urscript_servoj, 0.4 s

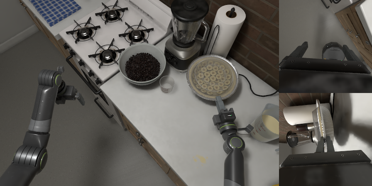R joints 15 32 67 118 -17 1, 682 -433 982, 98 16 -11, -11 -2 -99, 7. L joints 46 10 65 12 -110 7, 642 234 982, 0 0 -100, 0 -100 0, 110. Torso joints 833. Camera 274 -172 1836, 45 9 -89, 7 -100 -7
servoj([0.2600, 0.5500, 1.1706, 2.0570, -0.3021, 0.0233]) # right
rq_move(238) # right
servoj([0.8077, 0.1795, 1.1333, 0.2130, -1.9193, 0.1264]) # left
rq_move(0) # left
set_torso([0.833])

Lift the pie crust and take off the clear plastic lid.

servoj([0.2490, 0.5458, 1.1646, 2.4713, -0.3287, -0.3762]) # right
rq_move(255) # right
